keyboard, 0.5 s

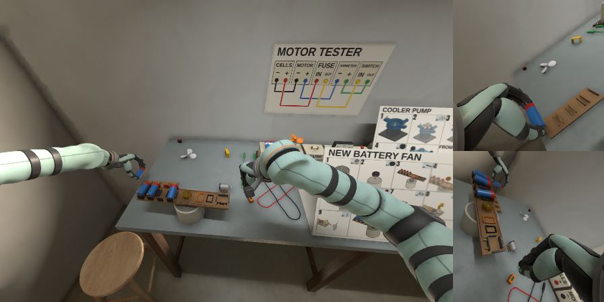R 59 402 318, 0 100 0, -43 0 90, 0, tips 11 33 103, 18 40 105, 3 40 105. L -365 492 465, 24 97 -2, -7 0 -100, 44, tips 13 -12 105, 18 -67 105, 3 -68 105. Base. Camera 1397, 0 64 77, 100 1 0

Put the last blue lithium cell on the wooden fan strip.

L> d10 r76 s9 j1 x15
